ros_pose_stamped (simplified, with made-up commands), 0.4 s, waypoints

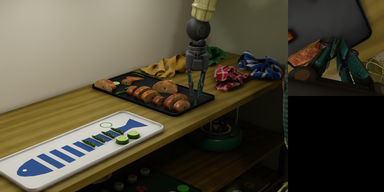R 476 -300 51, 0 0 -100, -99 -14 0, 15. Base. Camera 353 1331 656, 18 -92 -36, -98 -19 0
pose: {position: {x: 0.4757, y: -0.3004, z: 0.0506}, orientation: {x: -0.754, y: 0.657, z: 0.003, w: 0.001}}
gripper: {position: 0.0147}
base: {forward: 0.0000, left: 0.0000, turn_left: 0.000}

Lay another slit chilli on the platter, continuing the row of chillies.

pose: {position: {x: 0.4766, y: -0.3033, z: 0.0240}, orientation: {x: -0.763, y: 0.646, z: 0.002, w: 0.000}}
gripper: {position: 0.0148}
